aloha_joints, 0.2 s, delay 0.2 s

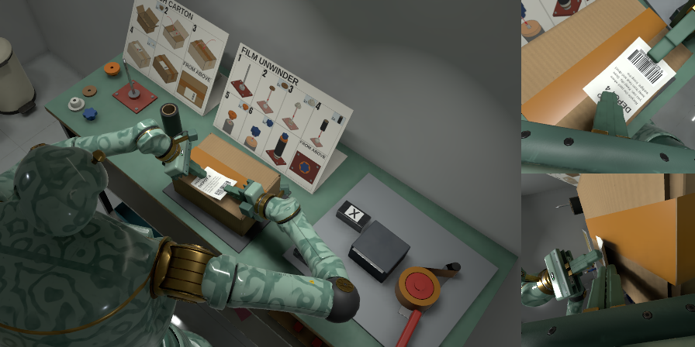R joints 20 77 -43 117 -43 31 -7, 408 -218 135, 38 86 -34, -15 -31 -94, 0. L joints 64 8 -69 94 -144 83 -27, 447 -126 130, 12 -57 -81, -98 -20 0, 0. Torso joints 368. Base. Camera -283 -457 1312, 54 12 -83, 22 -97 1
[1.115, 0.143, -1.197, 1.642, -2.505, 1.454, -0.471, 0.00, 0.350, 1.339, -0.743, 2.042, -0.752, 0.549, -0.123, 0.00, 0.368, 0.000, 0.000, 0.000]

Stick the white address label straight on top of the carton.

[1.106, 0.144, -1.200, 1.638, -2.508, 1.442, -0.472, 0.00, 0.351, 1.339, -0.743, 2.043, -0.754, 0.546, -0.122, 0.13, 0.368, 0.000, 0.000, 0.000]
